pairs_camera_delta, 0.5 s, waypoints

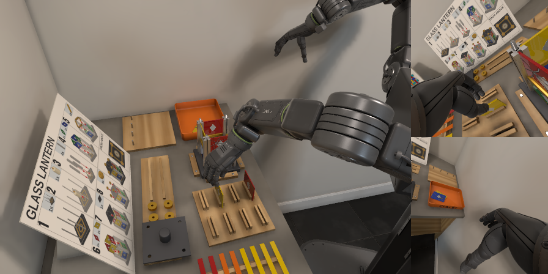R 286 -271 1022, 1 77 63, -85 -33 42, 81, tips 13 -10 103, 18 89 104, 3 90 105, -11 90 102, -24 88 86. L 32 105 822, 1 77 63, 92 -26 30, 16, tips 13 -25 105, 18 -54 105, 4 -54 105, -10 -54 102, -23 -56 92. Base. Camera 695, -1 -77 -64

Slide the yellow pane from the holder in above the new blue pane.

R: position x=+0 y=+0 z=+0 | L: position x=+1 y=+18 z=+19 rotation rx=+0.4 ry=+0.5 rz=+0.2 grip=-1 thumb thumb_x=+0 thumb_y=+0 thumb_z=+0 index index_x=+0 index_y=+0 index_z=+0 middle middle_x=+0 middle_y=+0 middle_z=+0 ring ring_x=+0 ring_y=+0 ring_z=+0 little little_x=+0 little_y=+0 little_z=+0 | base forward=+0 left=+0 turn_left=+0.0
